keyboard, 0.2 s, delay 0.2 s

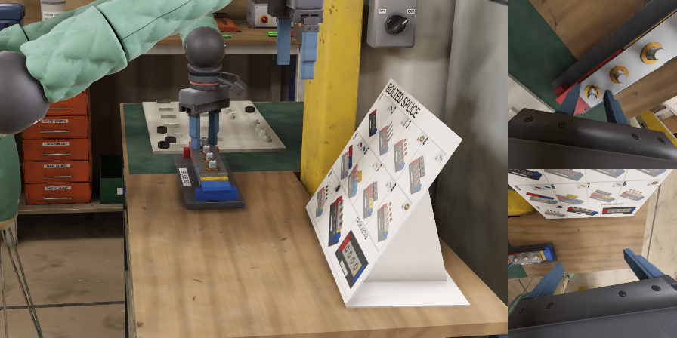R 73 250 1338, 0 100 0, 28 0 -96, 110. L -94 510 1784, 0 100 0, -66 0 -75, 43. Camera 581, 1 30 95, 100 -3 0

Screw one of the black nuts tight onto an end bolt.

L> d2 r25 w14 q1 x3
